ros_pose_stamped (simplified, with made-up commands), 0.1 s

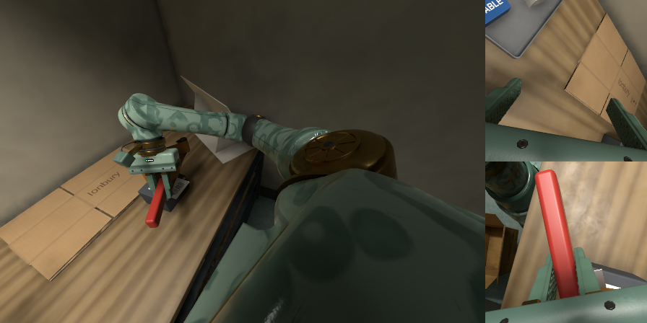R 416 -179 154, -24 33 -91, 81 59 0, 22. L 524 219 164, 59 -25 -76, 38 -75 54, 110. Base. Head -60 45. Camera 102 -71 531, 35 -61 -71, -87 -50 0
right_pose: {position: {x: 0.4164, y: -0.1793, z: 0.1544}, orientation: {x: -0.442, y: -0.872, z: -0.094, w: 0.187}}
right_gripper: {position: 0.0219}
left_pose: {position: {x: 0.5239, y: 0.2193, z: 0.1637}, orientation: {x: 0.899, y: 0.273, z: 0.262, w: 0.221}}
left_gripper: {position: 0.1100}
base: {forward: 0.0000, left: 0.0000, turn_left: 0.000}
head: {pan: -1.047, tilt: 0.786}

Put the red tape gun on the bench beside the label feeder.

right_pose: {position: {x: 0.4163, y: -0.1793, z: 0.1557}, orientation: {x: -0.442, y: -0.873, z: -0.093, w: 0.183}}
right_gripper: {position: 0.0001}
left_pose: {position: {x: 0.5234, y: 0.2193, z: 0.1640}, orientation: {x: 0.899, y: 0.273, z: 0.263, w: 0.221}}
base: {forward: -0.0009, left: 0.0053, turn_left: -0.112}
